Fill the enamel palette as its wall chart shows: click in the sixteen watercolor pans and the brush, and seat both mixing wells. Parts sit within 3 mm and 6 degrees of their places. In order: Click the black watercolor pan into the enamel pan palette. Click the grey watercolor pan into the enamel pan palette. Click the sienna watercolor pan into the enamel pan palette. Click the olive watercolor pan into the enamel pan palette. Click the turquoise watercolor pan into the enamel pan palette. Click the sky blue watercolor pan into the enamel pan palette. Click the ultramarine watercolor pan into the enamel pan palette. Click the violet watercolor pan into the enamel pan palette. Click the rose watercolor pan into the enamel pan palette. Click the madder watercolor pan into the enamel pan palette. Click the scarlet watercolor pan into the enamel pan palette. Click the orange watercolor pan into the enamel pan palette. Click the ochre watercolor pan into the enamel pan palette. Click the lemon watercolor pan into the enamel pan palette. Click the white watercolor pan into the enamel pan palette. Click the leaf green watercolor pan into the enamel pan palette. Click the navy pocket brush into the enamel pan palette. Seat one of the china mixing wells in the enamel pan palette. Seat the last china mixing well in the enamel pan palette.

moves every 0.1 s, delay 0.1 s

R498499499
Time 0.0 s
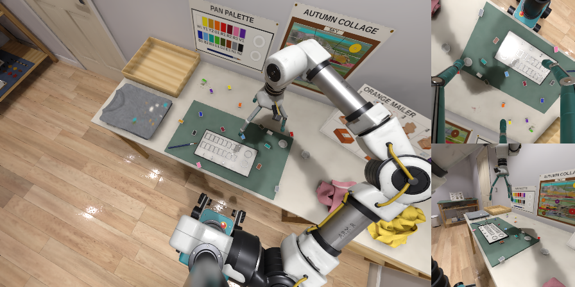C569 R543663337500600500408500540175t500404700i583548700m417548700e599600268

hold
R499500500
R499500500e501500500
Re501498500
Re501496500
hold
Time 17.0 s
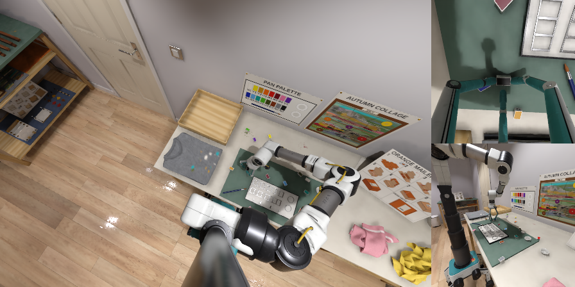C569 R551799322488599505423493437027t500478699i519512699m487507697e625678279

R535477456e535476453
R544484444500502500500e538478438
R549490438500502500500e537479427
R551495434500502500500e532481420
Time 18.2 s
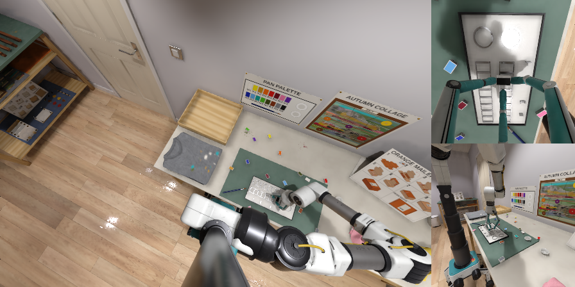C569 R592795272487599506419493441027t500478699i519512699m487507697e643663217

R501506497
hold
hold
hold
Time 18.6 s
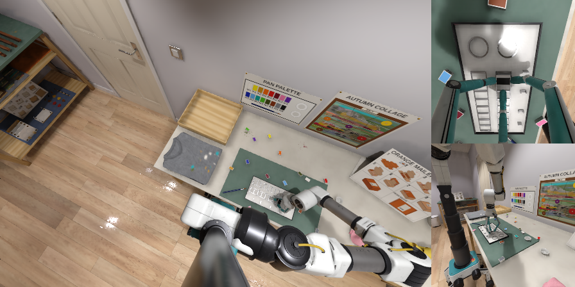C569 R594798270488599506419493442027t500478699i520511699m487507697e643664216

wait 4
R498499500
hold
hold
R498500500499500499500
R498502500
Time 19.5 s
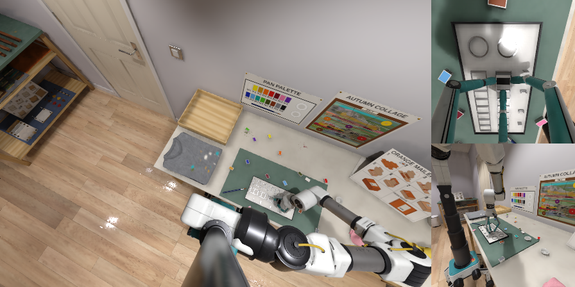C569 R594798270488599506419494442027t500478699i520511699m487507697e643664216

R498503500
R499504499t500503499i496495498
R499503499t500501500i499498500
R499502499t500499500i501500500
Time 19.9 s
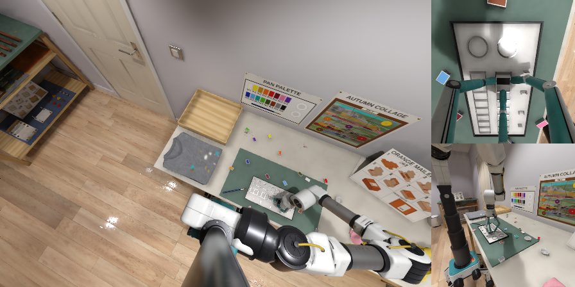C569 R594799270488599505419493442027t500478699i520511699m487507697e643665217

Rt500499500i501501500m499501500
R499498500t500498500i502501500m498501500
R498492500t500498500i502501500m497502500
R499487499t500499500i501500500m499501500
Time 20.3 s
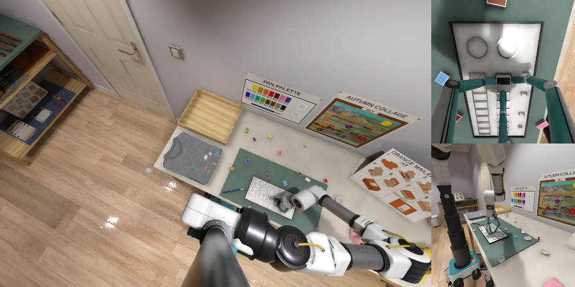C569 R594800270489599505419494442031t500476699i522513699m486508697e643665218

R501488498i499500500m496503501
R504492496t500502500i498499500m498501502
R503497497t500508500i493496500m504498502
R502501498t500511500i490494500m508495501
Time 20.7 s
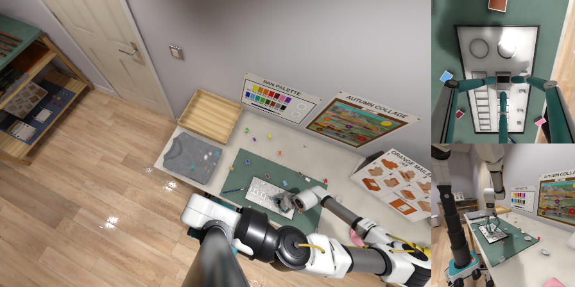C569 R595796269489599505419494442033t500476699i521512699m482511699e643663215

R500505499t500511500i490494500m509495500
R499508499t500504500i492495500m504497500
R499510499t500504500i496498500m503498500
R499512498t500504500i497498500m501499500
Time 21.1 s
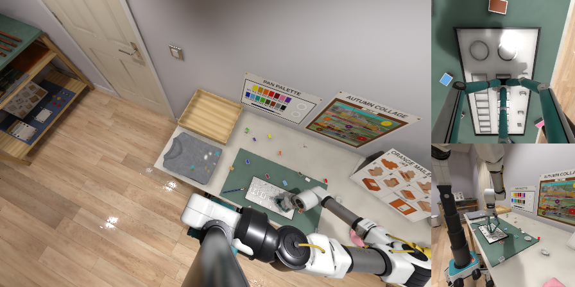C569 R596798269489599505419494442010t500488699i510506699m491505699e643664215

Rt500503499i498498499m504497498
Rt500504499i495495498m507496497
hold
R498509497
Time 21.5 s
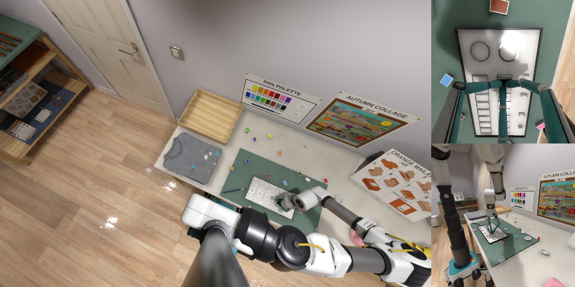C569 R597798270489599506419495442002t500491697i506506697m496502697e644664215

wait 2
R496501497
R496494496t500501501m502499500
R499489495t500499501i501499501m499501500
R505485491499499500500t500496501i504502501m494504501
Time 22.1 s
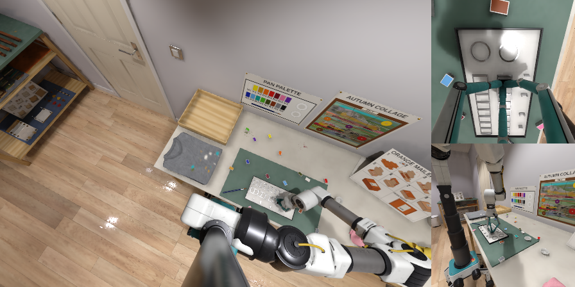C569 R596797269489599505419494442001t500491698i506504697m496501698e643663213

R518483483500498500500t500489501i511506502m487509501
R532483472500498500500t500496502i505503502m493505502
R548486460500497501500t500494501i507504501m492505501
R559490451500496501500t500491500i508505500m492505500
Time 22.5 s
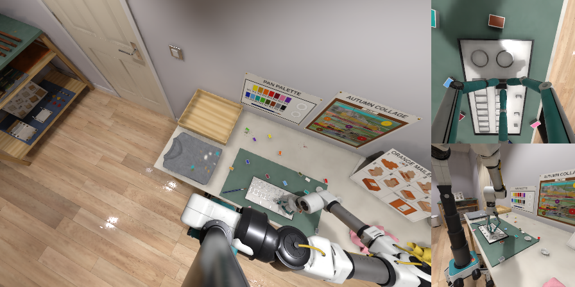C569 R604792263489599504420494441020t500484700i514508700m486508699e640658199

R565494446501496501500t500485500i513507500m487507500
R567498445501496500500t500488500i511506500m489506500e476484449
R567500445501496500500e480487460
R564503447501496500500m498501500e484492472
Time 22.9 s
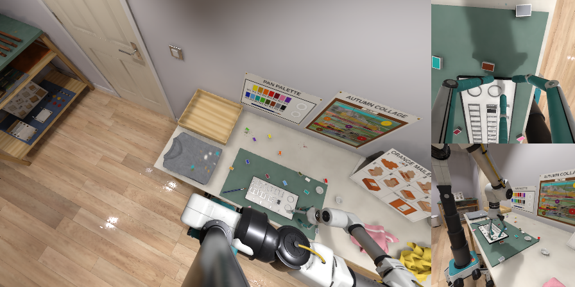C569 R622791248487599504422493437047t500470700i526515700m474515699e635653185

R555507454501496500500e493495486
R544512464e500498499
R528513477500498499500e506500508
R514512488e507502511
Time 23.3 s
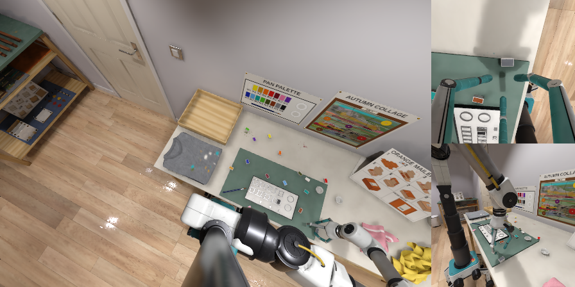C569 R643794232486599505425493434052t500467700i528516699m472516699e631651179

R504508496500499499500e506502510
R500503499
hold
hold
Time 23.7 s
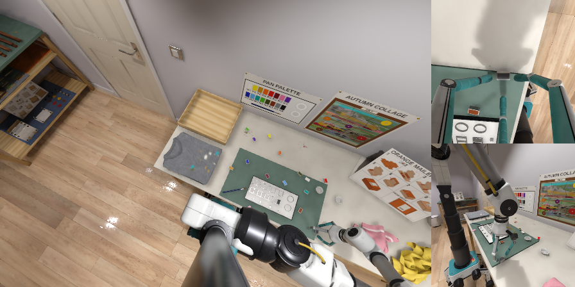C569 R646797229487599505426493433052t500467700i528516699m472516699e632651181

hold
hold
hold
R497498501
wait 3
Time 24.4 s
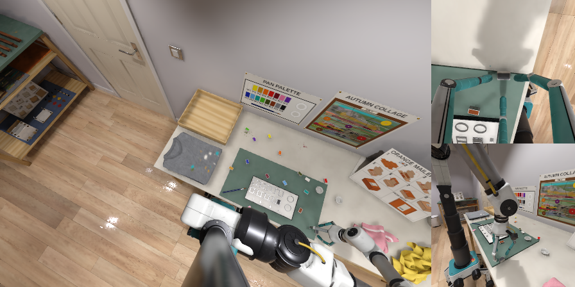C569 R646797230487599505426493433052t500467700i528516699m472516699e632651181

R498503500
R499508499499501500500t500503500i498499500m502499500
R499511499t500505499i495497499m505497499
R499511500t500502500i498499500m502499500
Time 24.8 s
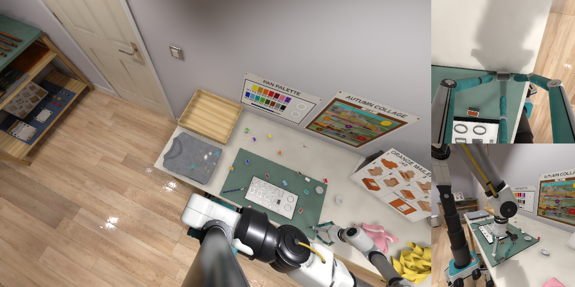C569 R646799229487599504426493434050t500469700i527516699m473516699e633651182

R498507500t500506500i495497500m505497500
R497504500t500510500i492495500m508495500
Rt500503499i496498499m504498499
Rt500505498i493496498m507496498
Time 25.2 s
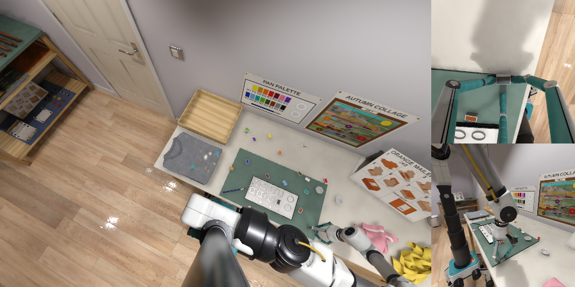C569 R646802229487599504425493434033t500477699i520512699m481511699e634653184

hold
Rt500506499i494496499m505497499
Ri496495499
Ri496494499
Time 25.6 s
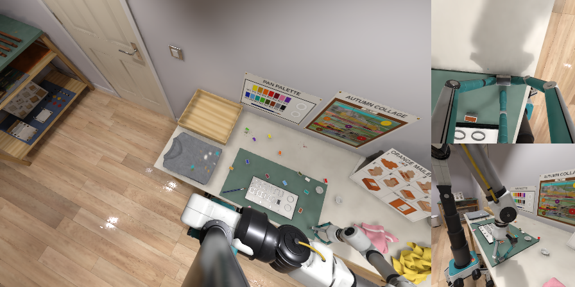C569 R646802229487599504425493434027t500478699i518513699m486508697e634653184

R498495501
R498489501i496493498
R492481505
R483473512500501500500
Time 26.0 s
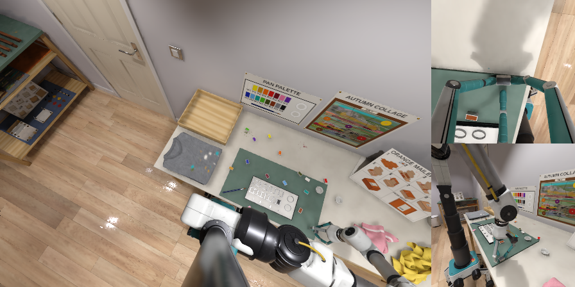C569 R646800229487599504425493434027t500478699i519512699m486508697e634653184

R468472523
R453476535500502500500
R440483545500503500500
R433490550500504500500
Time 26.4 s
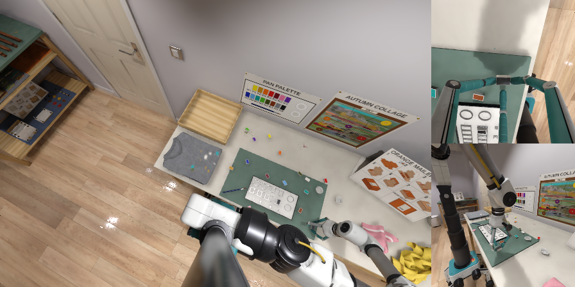C569 R632792240487599505424493436027t500478699i519512699m486508697e632650181

R430495552500504501500
R429498553500504501500i497493498
R429500553500504501500
R429503553
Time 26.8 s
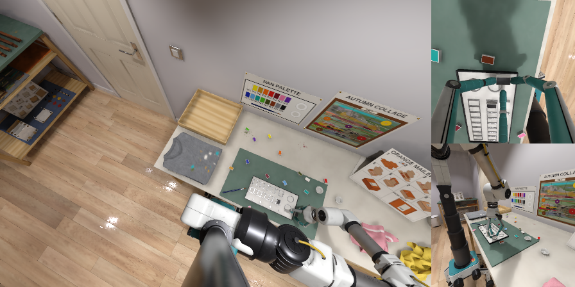C569 R612791255487599505421493439027t500478699i520512699m486508697e636654189

R435507548500503500500
R445512540500503500500
R461515527
R476515516
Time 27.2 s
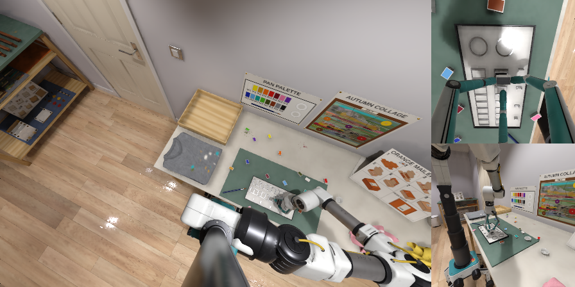C569 R591795271487599506419493441028t500478699i520511699m486508697e642667212

R488511506
R495506501
hold
hold
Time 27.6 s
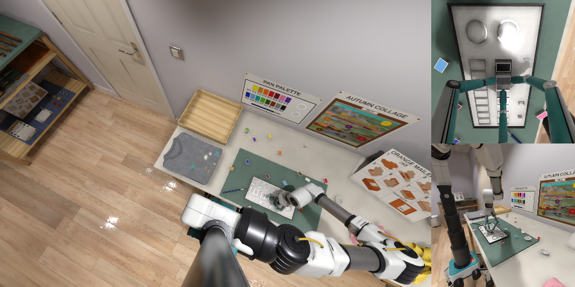C569 R588798272487599506419493442028t500478699i520511699m486508697e642670216

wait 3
R499499499
R500499499
hold
Rt500504499i494494498
hold
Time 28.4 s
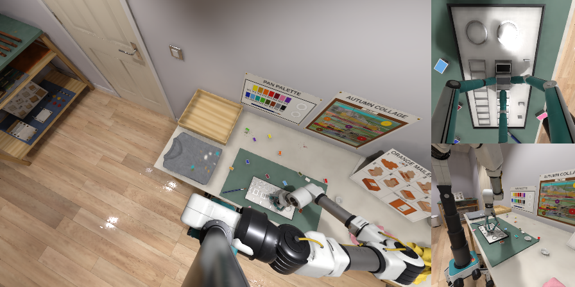C569 R589798272487599506419493442028t500478699i520511699m486508697e642670215

R498499499
hold
hold
R498501500499501499500
R498503500499502498500
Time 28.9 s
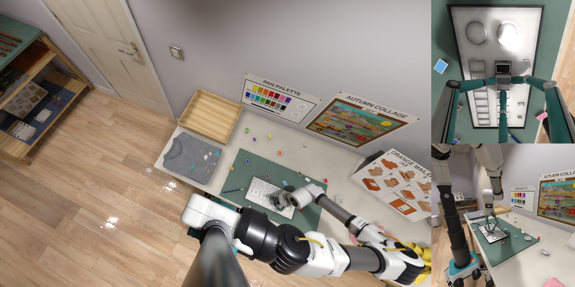C569 R589798272487599506419493442028t500478699i520512699m486508697e642670215

R498504501
R498504500t500503500i496495499e501500504
R498503500t500501500i499498500
Rt500499500i501500500
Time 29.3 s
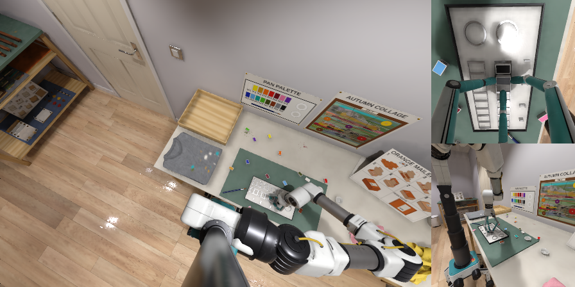C569 R589799272489599505418494443028t500478699i520511699m486508697e642671217

Ri501501500m499501500
R499498499t500498500i502501500m498501500
R499493499t500498500i502501500m497502500
R499488499t500500499i501500500m499500500
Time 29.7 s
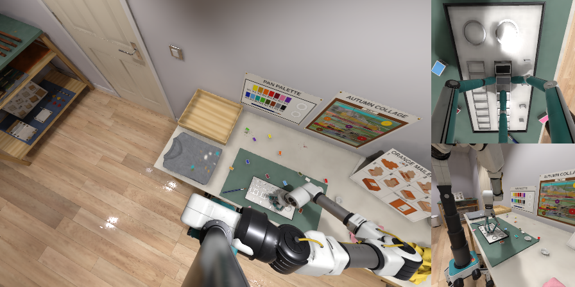C569 R589800272489599505418494443031t500476699i521513699m486508697e642670218

R502488498t500501500i499499500m496502501
R504492496m498501502
R504497496t500506501i494497500m503498502
R502500497t500511500i491495500m508496501
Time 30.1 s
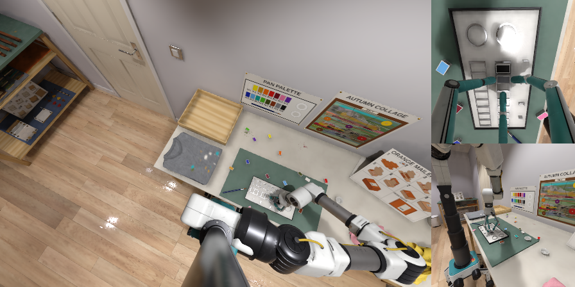C569 R590796272489599505418494443033t500476699i521512699m482510699e642668215

R500504499t500511500i491495500m510495500
R499508499t500504500i491495500m504498500
R499510499t500504500i497498500m503498500
R499512499i497498500
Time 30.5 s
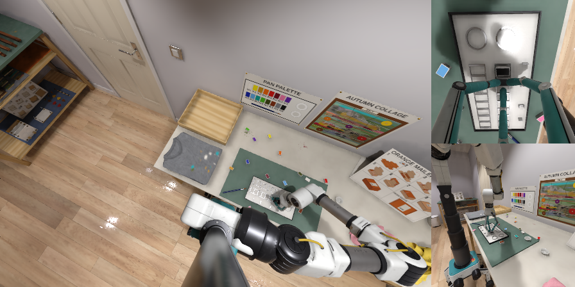C569 R591797271489599505418494443012t500487699i512507699m491506699e642668215

Ri497498501
Rt500502501i498498501
Rt500502501
hold
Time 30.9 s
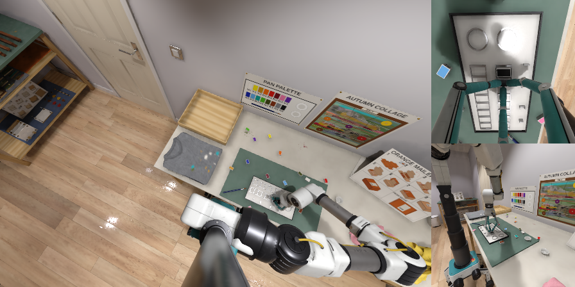C569 R592798272490599505418495443010t500489699i511508698m492505699e643669216

hold
R497503498
R497496498t500494501i503499501m494503500
R499491497500501501500t500492501i505500501m493504500
R504487496t500494501i503499501m496502500
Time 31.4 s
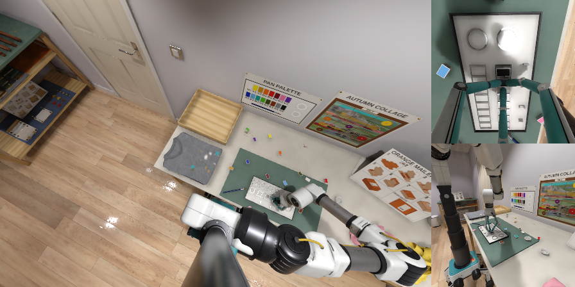C569 R591797271489599505418494443017t500485700i513507699m488507699e642668214

R517484492501503502500t500494500i505503500m495503500
R531484488501505503500t500498500i502502500m497502500
R546487482502507504500t500494499i507504499m493504500
R555492478503507504500t500490500i510506500m490506500
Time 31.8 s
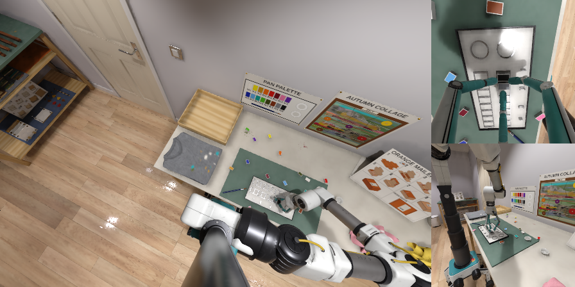C569 R598793269487599506416492446026t500480700i517510700m483510699e642664208

R561496476503508504500t500488500i511506500m489506500
R561500476503508504500i507504500m493504500
R553505479503507504500t500497500
R542510483503506503500
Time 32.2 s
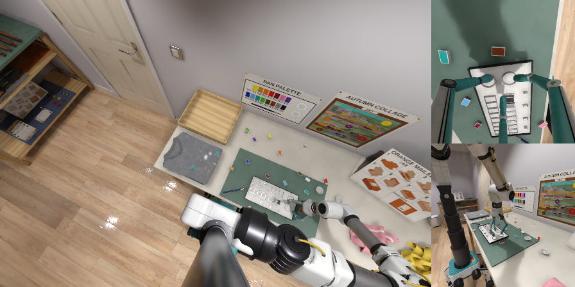C569 R617792262483598510412489454051t500468700i528516699m472516699e639657194

R526513489
R513512494
R504508498
hold
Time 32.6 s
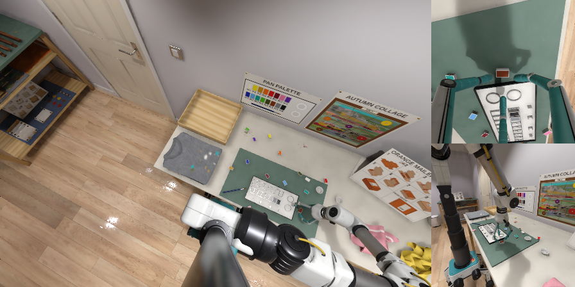C569 R626796258481597513410488457052t500468700i528516699m472516699e638656192

hold
hold
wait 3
R497498501
R496498501
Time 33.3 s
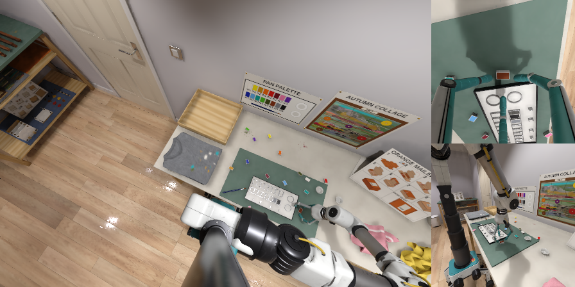C569 R626797258481597513410488457052t500468700i528516699m472516699e638656193

hold
hold
hold
hold
R500503499
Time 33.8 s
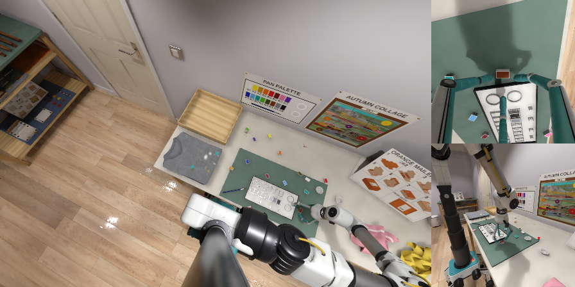C569 R626797259481597513410488457052t500468700i528516699m472516699e638656193

R501508498t500503500i498499500m502499500
R501511498t500504499i495498499m505497499
R500511499501500500500t500502500i499499500m502499500
R499507500t500506500i495497500m505497500
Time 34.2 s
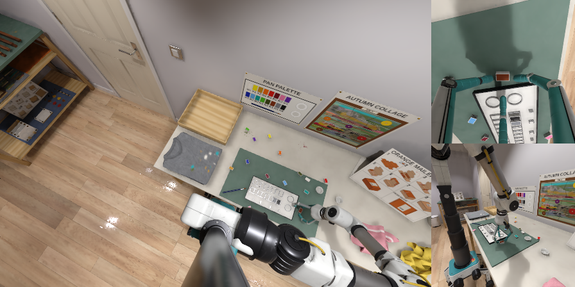C569 R626799258481597513410488457047t500470699i526515699m474515699e638657194

R498504500t500511501i492495501m508495501
Rt500503499i496498499m504498499
R498499500500500500500t500504498i494496498m507496498
Ri495496498
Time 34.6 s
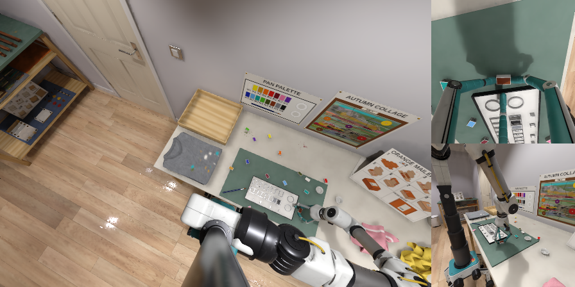C569 R627801258481597514410488457034t500478700i521512700m479512700e638658195

Rt500507499i494495499m507495499
hold
Ri495494499m505497500
R499497499t500504499i495493498
